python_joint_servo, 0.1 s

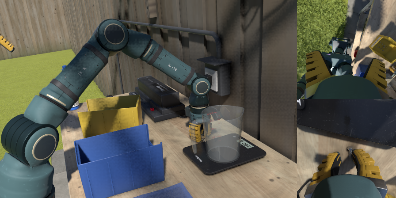R joints 52 32 -42 88 26 49 57, 140 -728 13, 0 0 -100, -39 92 0, 30. L joints -43 29 1 72 -15 93 45, 458 -79 378, 0 0 -100, 0 -100 0, 87. Torso joints 99. Camera -683 -286 506, 90 -28 -34, -33 -94 -11
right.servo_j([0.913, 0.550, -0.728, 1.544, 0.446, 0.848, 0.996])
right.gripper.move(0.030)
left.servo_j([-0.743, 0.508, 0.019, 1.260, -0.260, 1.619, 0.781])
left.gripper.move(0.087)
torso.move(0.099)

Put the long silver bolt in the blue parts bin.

right.servo_j([0.903, 0.534, -0.741, 1.549, 0.439, 0.859, 1.014])
right.gripper.move(0.028)
left.servo_j([-0.743, 0.507, 0.019, 1.261, -0.260, 1.619, 0.781])
